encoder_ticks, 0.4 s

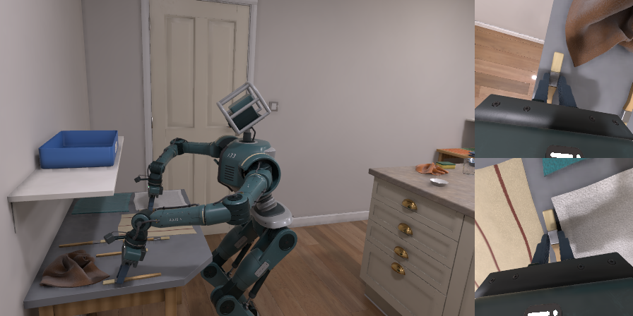R joints 88 45 -98 110 75 -77 69, 463 -174 777, 18 1 -98, -3 -100 -1, 19. L joints 81 56 -90 76 79 -61 23, 600 392 776, 37 0 -93, 0 -100 0, 19. Torso joints 266. Base. Camera 565 1397 1426, -32 -92 -24, -95 32 4
3047,2563,929,3297,2906,1176,2833,19,2974,2687,1023,2914,2944,1349,2305,19,266,0,0,2048

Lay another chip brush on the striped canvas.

3077,2562,955,3301,2944,1141,2824,15,3003,2714,1028,2957,2948,1315,2316,14,266,0,0,2048
